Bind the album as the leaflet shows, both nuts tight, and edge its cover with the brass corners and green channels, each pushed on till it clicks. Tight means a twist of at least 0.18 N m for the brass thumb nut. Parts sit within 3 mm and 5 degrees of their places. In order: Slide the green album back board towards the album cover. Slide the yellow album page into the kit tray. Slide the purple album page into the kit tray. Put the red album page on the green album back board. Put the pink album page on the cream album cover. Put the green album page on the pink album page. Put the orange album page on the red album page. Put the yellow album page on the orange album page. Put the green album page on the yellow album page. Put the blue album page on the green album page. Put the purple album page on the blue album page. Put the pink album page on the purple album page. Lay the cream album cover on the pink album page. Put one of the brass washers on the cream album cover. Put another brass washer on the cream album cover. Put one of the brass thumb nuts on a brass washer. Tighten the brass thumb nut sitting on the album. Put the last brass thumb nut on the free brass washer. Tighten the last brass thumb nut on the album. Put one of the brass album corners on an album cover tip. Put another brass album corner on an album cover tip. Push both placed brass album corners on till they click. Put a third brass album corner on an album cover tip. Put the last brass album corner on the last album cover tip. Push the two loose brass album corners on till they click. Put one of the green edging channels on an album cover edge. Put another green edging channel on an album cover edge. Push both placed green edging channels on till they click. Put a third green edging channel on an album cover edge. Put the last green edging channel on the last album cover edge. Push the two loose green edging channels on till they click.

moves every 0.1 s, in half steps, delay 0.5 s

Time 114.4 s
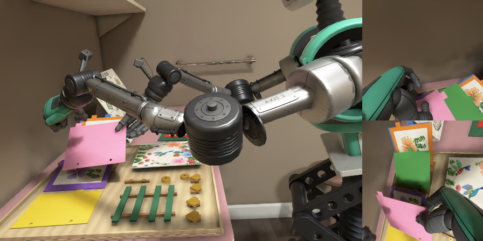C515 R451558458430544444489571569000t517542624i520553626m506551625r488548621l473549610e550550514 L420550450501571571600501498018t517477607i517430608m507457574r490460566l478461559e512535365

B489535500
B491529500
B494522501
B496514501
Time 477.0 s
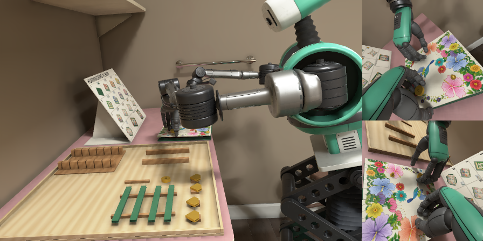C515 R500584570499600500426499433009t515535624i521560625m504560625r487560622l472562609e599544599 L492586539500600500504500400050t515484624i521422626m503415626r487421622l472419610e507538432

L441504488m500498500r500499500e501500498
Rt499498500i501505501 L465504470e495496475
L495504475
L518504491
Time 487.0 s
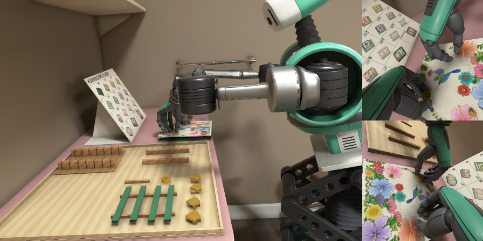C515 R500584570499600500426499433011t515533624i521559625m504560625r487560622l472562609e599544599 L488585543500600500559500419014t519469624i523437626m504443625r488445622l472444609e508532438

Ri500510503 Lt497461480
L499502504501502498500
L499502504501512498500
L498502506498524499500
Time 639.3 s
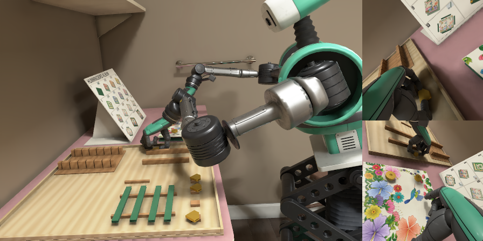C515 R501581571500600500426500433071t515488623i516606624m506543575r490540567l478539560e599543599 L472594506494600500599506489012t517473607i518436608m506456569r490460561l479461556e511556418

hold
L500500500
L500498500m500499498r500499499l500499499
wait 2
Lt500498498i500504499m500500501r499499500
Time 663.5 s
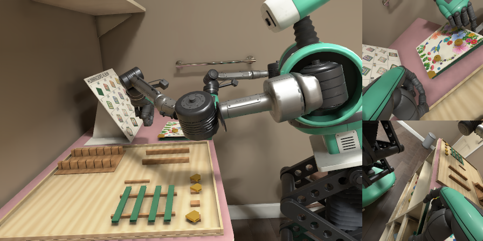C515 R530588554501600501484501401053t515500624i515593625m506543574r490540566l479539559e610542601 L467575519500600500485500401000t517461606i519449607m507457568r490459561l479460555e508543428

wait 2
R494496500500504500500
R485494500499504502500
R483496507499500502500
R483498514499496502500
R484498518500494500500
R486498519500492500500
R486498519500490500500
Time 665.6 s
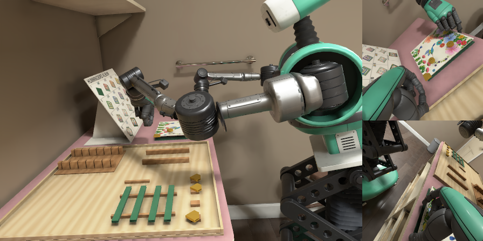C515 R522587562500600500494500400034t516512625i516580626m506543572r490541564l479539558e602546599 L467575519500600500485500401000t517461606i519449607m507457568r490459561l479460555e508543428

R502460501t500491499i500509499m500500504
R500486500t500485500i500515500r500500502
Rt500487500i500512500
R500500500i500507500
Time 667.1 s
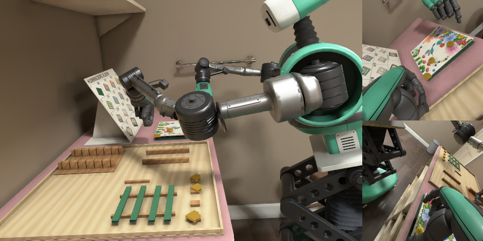C515 R524576562500600500494500400053t515500624i515593625m506543574r490540566l479539559e602543600 L467575519500600500485500401000t517461606i519449607m507457568r490459561l479460555e508543428

R498454499e490484478 L498454499e525462529
R497464501e490484478 L496464501e525460527
R497476501e495484477 L497478501e526464525
R500490500501498498500e494496479 L500494500498500499500e521480521
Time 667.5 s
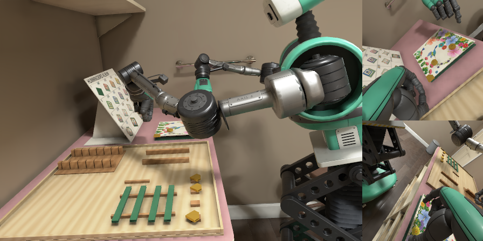C515 R524569562499600500494500400053t515500624i515593625m506543574r490540566l479539559e602542597 L467567519499600501485501401000t517461606i519449607m507457568r490459561l479460555e512539433

R500500500e495506488 Le511496512
hold
L497498501
hold
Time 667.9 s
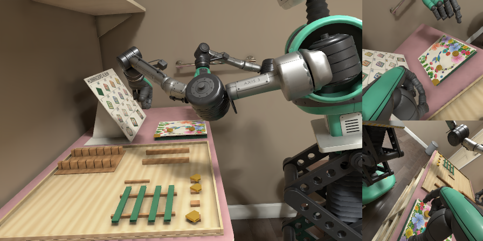C515 R524559562499600500494500400053t515500624i515593625m506543574r490540566l479539559e600538592 L467558519500600501485501401000t517461606i519449607m507457568r490459561l479460555e517531439

R503496499
B502492500
B507478500
B512464500
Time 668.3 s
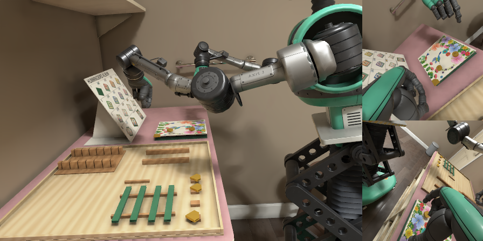C515 R524559563500600500495500400053t515500624i515593625m506543574r490540566l479539559e599539591 L467558519500600500485500401000t517461606i519449607m507457568r490459561l479460555e519531440

B514456500
B514454500
B512461500
B508474500
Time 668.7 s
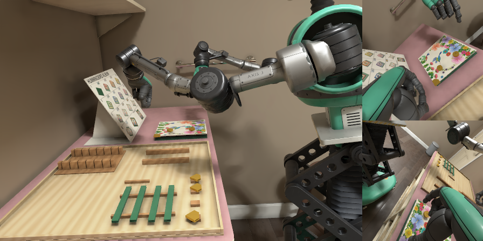C515 R524558563500600501495501400053t515500624i515593625m506543574r490540566l479539559e599539595 L467558520500600500485500401000t517461606i519449607m507457568r490459561l479460555e519530445

hold
hold
hold
hold
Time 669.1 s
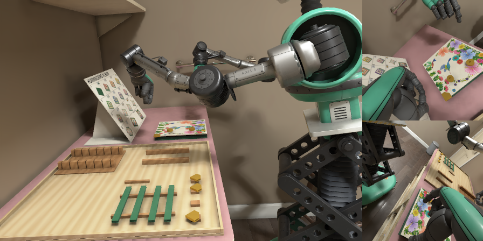C515 R524560585500600500495500400053t515500624i515593625m506543574r490540566l479539559e599539614 L467558542500600499484499401000t517461606i519449607m507457568r490459561l479460555e519530464

hold
hold
hold
hold
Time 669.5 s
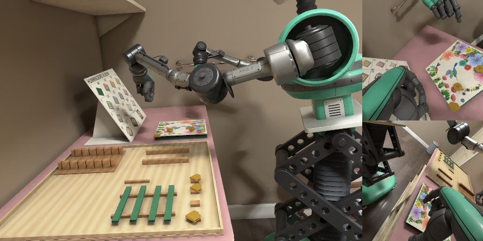C515 R524559589500600500495500400053t515500624i515593625m506543574r490540566l479539559e599539617 L467558545500600499485499401000t517461606i519449607m507457568r490459561l479460555e519530467

Lt500499500i500501500
Lt501504506i499493508
Lt500520517i496474518m500500502r500500501
Lt498539518i495455516m500499503r500500502l500500502
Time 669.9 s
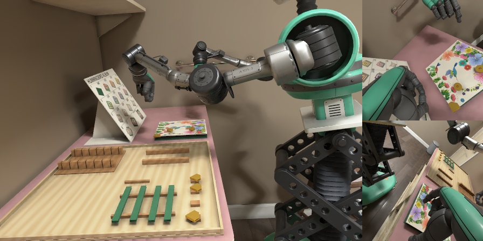C515 R524559589500600500495500400053t515500624i515593625m506543574r490540566l479539559e599539617 L467558546500600499485499401000t517461606i519449607m507457568r490459561l479460555e519530467

Lt497541511i498457507m500500505l500501502
Lt500530502m500500504r500500502l500501504
Lt499516498i501488497r500500502
Lr500500502
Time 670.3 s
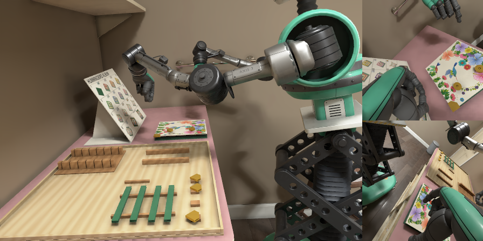C515 R524559589500600500495500400053t515500624i515593625m506543574r490540566l479539559e599539617 L467558545500600500485500401000t518463609i518445613m507457568r490459561l479460555e519530467

Lt499504499r500500502
Li500499500
hold
hold
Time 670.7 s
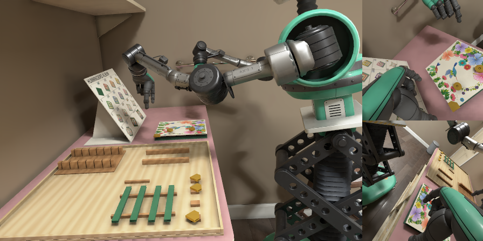C515 R524559589500600500495500400053t515500624i515593625m506543574r490540566l479539559e599539617 L467558545500600500485500401061t516504625i515399625m507457573r490459563l479461557e519530467

hold
L509500465507486498500t500497501i500504501
L516500430514474494500t500491502i500509502
L516502411515468492500t500489501i500511501
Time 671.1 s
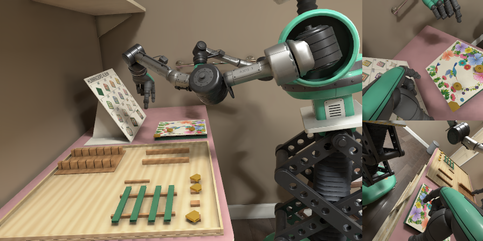C515 R524559589500600500495500400053t515500624i515593625m506543574r490540566l479539559e599539617 L467558545500600500485500401072t515512623i515394623m507456574r490459566l479461560e519530467

L513498412513466492500t500488500i500513500
L509496417513466493500t500490500i500512500
L506496420511466493500t500489500i500512500
L504496422509466492500t500487500i500513500
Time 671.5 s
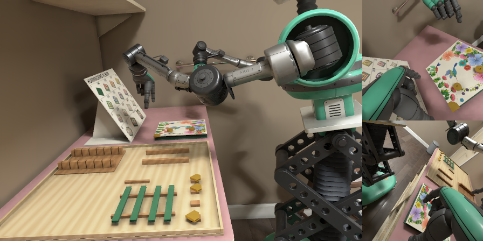C515 R524559589500600500495500400053t515500624i515593625m506543574r490540566l479539559e599539617 L468558541501600503491503400069t515511624i515397624m507456574r490459566l479461560e519538457

L502494421509464492500t500489500i500505500
L502492421507464492500t500492500i500505500
L502492421506466494500t500498500
L502494421504466493500t500498500
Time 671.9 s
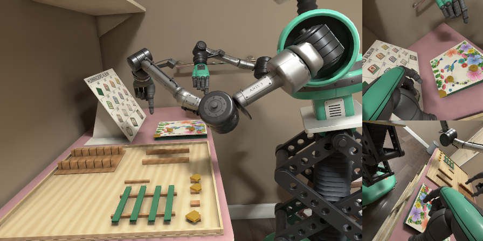C515 R524559588500600500495500400053t515500624i515593625m506543574r490540566l479539559e599539617 L470557523503599514517513402046t515496625i515413625m507456574r490459566l479461560e525549438

L504496422504464493500i500504500
L504496422502464492500t500493499i500508499m500500498r500500498l500499498
L504498422502466492500t500499500i499500500m500500501r500500501l501500500
L506498422502466492500i500497500
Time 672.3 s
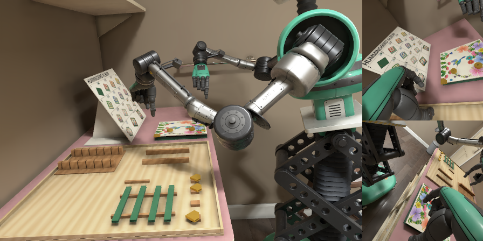C515 R524559588500600500495500400053t515500624i515593625m506543574r490540566l479539559e599539617 L470556506504598521543517411029t515484625i515422625m507456574r490459566l479461560e533554424

L508500423500464492500l500500501
L510502421500464492500
L510504421500464492500
L512506422498464493500
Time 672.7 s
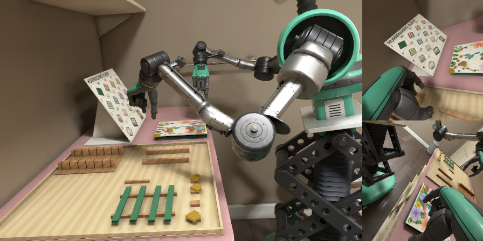C515 R524559589500600500495500400053t515500624i515593625m506543574r490540566l479539559e599539617 L470555489502597525566517427023t515480624i515429625m507456573r490459565l478461559e541555412

L512508422498464493500
L514510423498464493500
L518512422498466493500
L520514422496466492500
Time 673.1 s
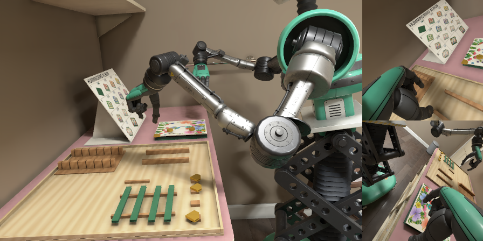C515 R524559589500600500495500400053t515500624i515593625m506543574r490540566l479539559e599539617 L472556472501596527584514447027t515482625i515424625m507456575r490459566l478461560e551555402

L520514422496464492500
L520516422496464492500
L523520421494464492500
L527522422494464494500
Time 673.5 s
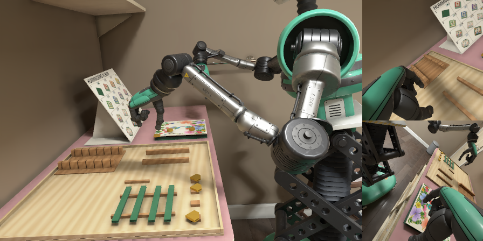C515 R524559589500600500495500400053t515500624i515593625m506543574r490540566l479539559e599539617 L474557455498597526595509472027t515482625i515424625m507456575r490459566l478461560e561556396

L530524424494464494500
L532526424492464493500
L530526425492464493500
L532528426492464493500
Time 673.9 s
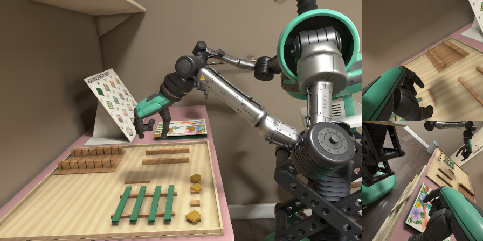C515 R524559589500600500495500400053t515500624i515593625m506543574r490540566l479539559e599539617 L479561438496597523600504498027t515482625i515424625m507456575r490459566l478461560e571558395

R500500500 L534530427491464495500
L537534428491464495500
L541534431489464494500
L541536431489464494500
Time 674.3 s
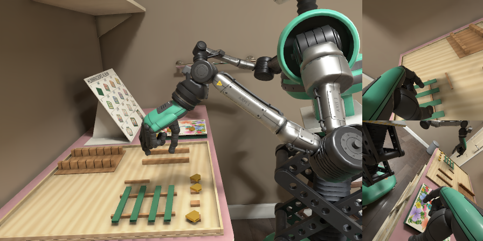C515 R524559589500600500495500400053t515500624i515593625m506543574r490540566l479539559e599539617 L485566421495598517597501525027t515482625i515424625m507456575r490459566l478461560e581561395

L541536431489464496500
L542538434489466496500
L539534437489468496500
L525522460493478496500
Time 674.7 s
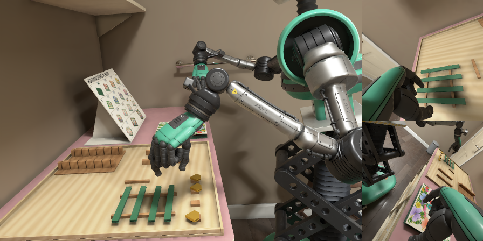C515 R524559589500600500495500400053t515500624i515593625m506543574r490540566l479539559e599539617 L493572405495599510587500549027t515482625i515424625m507456575r490459566l478461560e591563398

hold
hold
hold
hold
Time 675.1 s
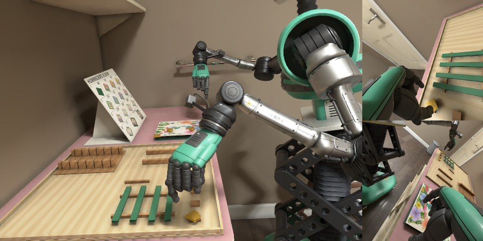C515 R524559589500600500495500400053t515500624i515593625m506543574r490540566l479539559e599539617 L502580390496600500572503570027t515482625i515424625m507456575r490459566l478461560e600565401

hold
hold
hold
L502498501
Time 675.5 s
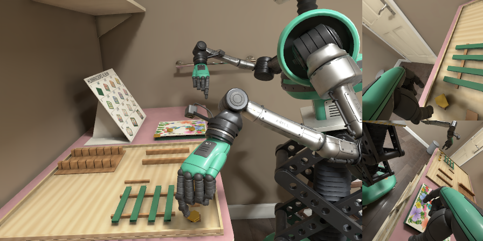C515 R524559589500600500495500400053t515500624i515593625m506543574r490540566l479539559e599539617 L504581386498600498567503574027t515482625i515424625m507456575r490459566l478461560e600565401

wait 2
L500500500
L496506511
L490516532
L487522540499502502500e496502501
L490526532
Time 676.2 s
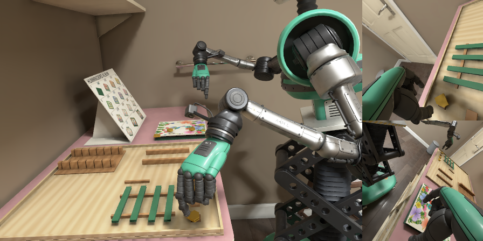C515 R524559589500600500495500400053t515500624i515593625m506543574r490540566l479539559e599539617 L504581387498600498567503574027t515482625i515424625m507456575r490459566l478461560e600565401

L495526517
L498522506
L500518500
L500512500
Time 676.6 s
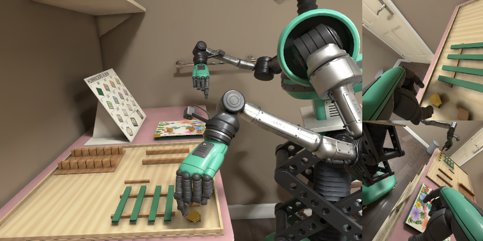C515 R524559589500600500495500400053t515500624i515593625m506543574r490540566l479539559e599539617 L503584391498600498567503574027t515482625i515424625m507456575r490459566l478461560e600565402

L500506500
hold
hold
hold
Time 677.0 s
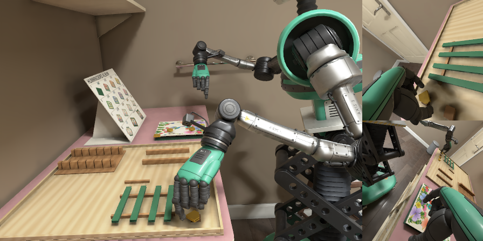C515 R524559589500600500495500400053t515500624i515593625m506543574r490540566l479539559e599539617 L502589394497600497567504574027t515482625i515424625m507456575r490459566l478461560e601566403

L500500500
L500502500
hold
L500502500
L500502500
L501504498
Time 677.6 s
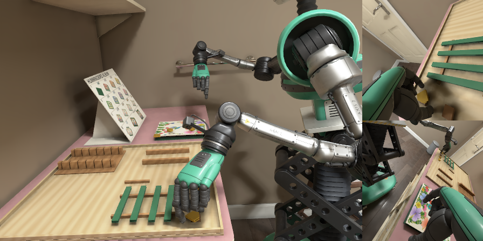C515 R524559589500600500495500400053t515500624i515593625m506543574r490540566l479539559e599539617 L502590394497600497567504574027t515482625i515424625m507456575r490459566l478461560e601566403

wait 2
L501502498500494500500
L501500498499490497500
hold
L498500499500498500500t499500499
hold
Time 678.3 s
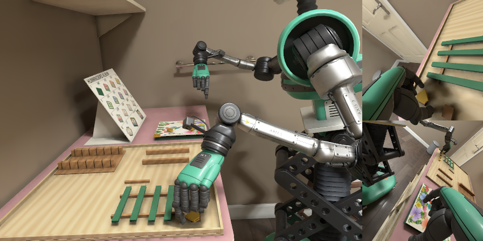C515 R524559589500600500495500400053t515500624i515593625m506543574r490540566l479539559e599539617 L502590394497600497567504574027t515482625i515424625m507456575r490459566l478461560e601566403

hold
L500498500
L500496500
Lt500500501
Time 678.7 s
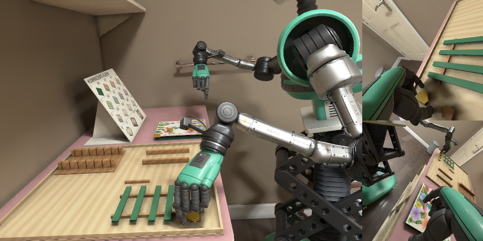C515 R524559589500600500495500400053t515500624i515593625m506543574r490540566l479539559e599539617 L502590394499600497564503577027t515482625i515424625m507456575r490459566l478461560e599567403

hold
hold
Lt501495500i500504500
hold
Lt500495500i500504500
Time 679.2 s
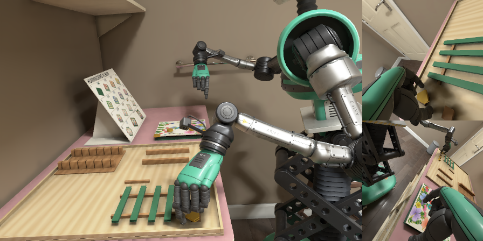C515 R524559589500600500495500400053t515500624i515593625m506543574r490540566l479539559e599539617 L502590394498600497564503577027t515482624i515424625m507456575r490459566l478461560e599567403

Lt500495500i500504500
Li500504500
Lt500496500i500504500
Lt500495500i500504500
Li500504500
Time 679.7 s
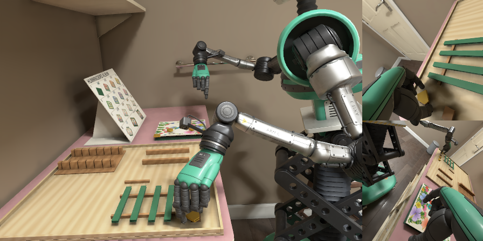C515 R524559589500600500495500400053t515500624i515593625m506543574r490540566l479539559e599539617 L502590394498600497564503577022t515479624i515427625m507456575r490459566l478461560e599567403

Lt500498500i500504500
Lt501492498i501508498m500500499r500500499l501500499
Lt501482494i502517494m500500497r500500497l501500497
Lt502474491i503524491
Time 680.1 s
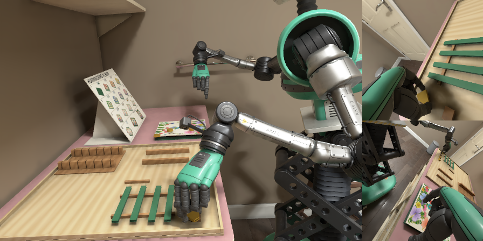C515 R524559589500600500495500400053t515500624i515593625m506543574r490540566l479539559e599539617 L502590394498600497564503577014t515473625i515432625m507456575r490459566l478461560e599567403

Lt502475491m500500497r500500497
Lt502475491i504524492m500500497r500500497l500500498
Lm500500497l500500498
Li504524491m500500497r500500497l500500498
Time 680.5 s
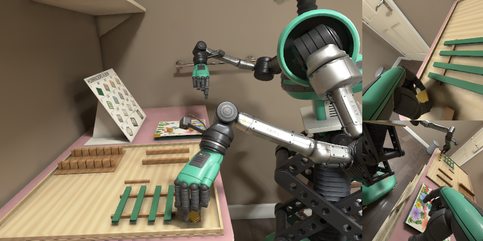C515 R524559589500600500495500400053t515500624i515593625m506543574r490540566l479539559e599539617 L502590394498600497564503577011t516471624i515434625m507456574r490459565l479461558e599567403

Lm500500497r500500497l500499498
R481496488499496504500
R444490466494488511500 Lm500500497r500499497l500499498
R416492448491482516500
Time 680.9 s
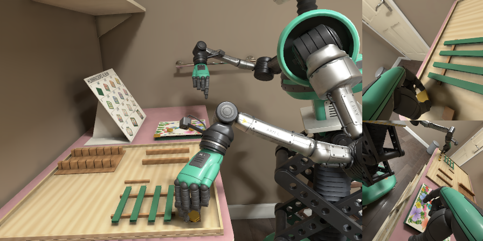C515 R524559589500600500495500400053t515500624i515593625m506543574r490540566l479539559e599539617 L502590394498600497564503577010t515470624i515434625m507456570r490459562l479460556e599567403

R407502441490480520500 Lm500500497l500499498
R414520446492482518500 Lm500499498r499499498
R426538454493484517500
R449538469494488513500 L502486501
R477522486 L502464501
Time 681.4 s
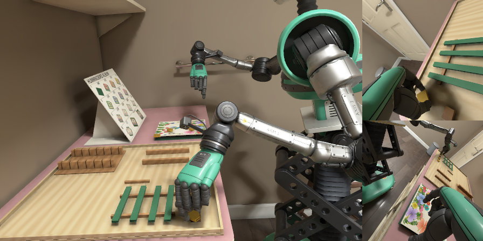C515 R519558585497600498499498400053t515500624i515593625m506543574r490540566l479539559e594540615 L502590394498600497564503577010t515470624i515435625m507456566r491459559l479459553e599567403

L495450482
R502500501 L485450447
L473458426503504499500e467482473
L465466430507508498500e463478472
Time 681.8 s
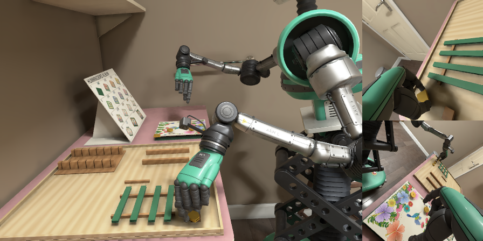C515 R499563573485598490514492401053t515500624i515593625m506543574r490540566l479539559e577542603 L502590394498600497564503577010t515470624i515435625m507455563r490458556l478458551e599567403

L469474473511514497500
L480486542518522497500
L489494589522526496500
L492498606525526495500
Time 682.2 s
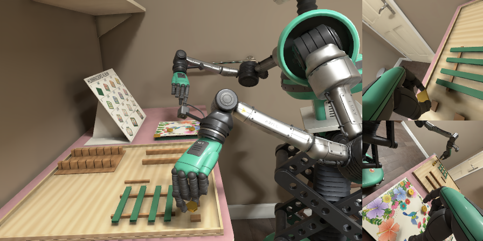C515 R497565572483598489515492402053t515500624i515593625m506543574r490540566l479539559e577542603 L500581389498600497564503577010t515470624i515435625m507455563r490458556l478458551e595566401

L493500609523528495500
L495500610522528496500
L497500610521528498500
L497500610521528500500e482510511
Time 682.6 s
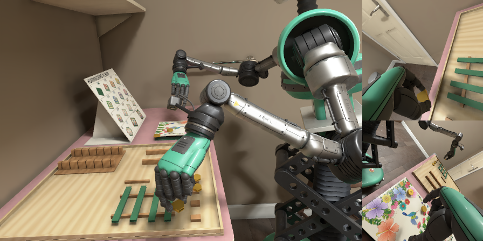C515 R497565572483598489515492402053t515500624i515593625m506543574r490540566l479539559e577542603 L494576387501600509573493567010t515470624i515435625m507455563r490458556l478458551e587563398

R500500500 L497500610521530500500e479508512
L499498609519530500500
L501498609518530502500
L503500610516530503500
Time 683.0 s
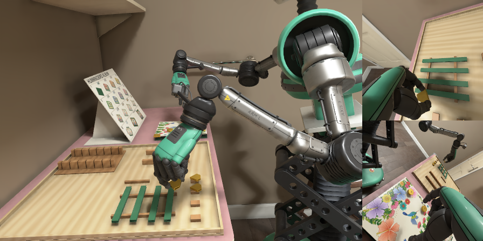C515 R497565572483598489515492402053t515500624i515593625m506543574r490540566l479539559e577542603 L492576411507597524585481549010t515470624i515435625m507455563r490458556l478458551e582566401

L505500611516530503500
L505500611516530503500t501476491m500500499r500499500
L507500611515530505500
L509500610515530505500
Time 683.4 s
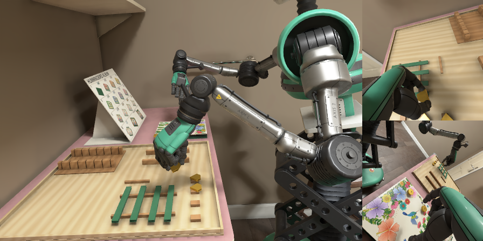C515 R497565572483598489515492402053t515500624i515593625m506543574r490540566l479539559e577542603 L492575435514593535593476527010t515470624i515435625m507455563r490458556l478458551e578568404

L511498611515532507500
L513500611513532506500
L516500610510532507500
L518500610510532507500
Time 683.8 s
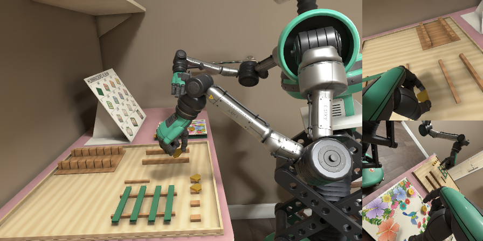C515 R497565572483598489515492402053t515500624i515593625m506543574r490540566l479539559e577542603 L493575456520589541597476506010t515470624i515435625m507455563r490458556l478458551e574569407

L520500609510532509500e474514549
L522502610509534511500
L526502611507534511500
L528502610507534511500
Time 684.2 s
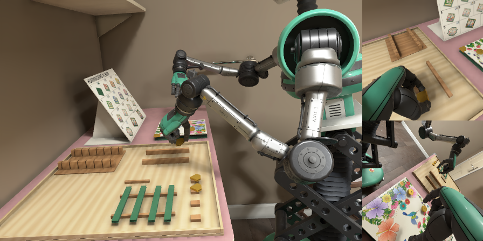C515 R497565572483598489515492402053t515500624i515593625m506543574r490540566l479539559e577542603 L496575480526586544596481481010t514470624i515435625m507455562r490457556l478458551e568572413

L531502608507534513500
L531502608504534514500
L533500609502534515500
L535500608501534517500
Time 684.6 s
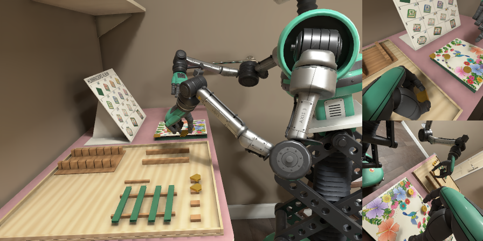C515 R497565572483598489515492402053t515500624i515593625m506543574r490540566l479539559e577542603 L500575503531585542589489457010t514470624i515435625m507455562r490457556l478458551e561574423

L538500604500532519500
L539500602498532518500e467484559
L539500602498532518500e447466548
L538504598496532520500e433450540
